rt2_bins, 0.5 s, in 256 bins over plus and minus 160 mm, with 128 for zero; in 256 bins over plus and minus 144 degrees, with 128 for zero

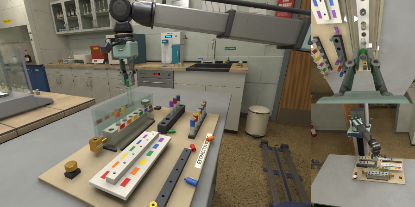R 822 397 1076, -1 0 -100, 100 2 -1, 15. Base. Camera 457 888 1193, 44 -84 -32, -89 -45 -3

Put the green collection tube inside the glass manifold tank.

0 128 128 116 128 128 128 224 128 128 128
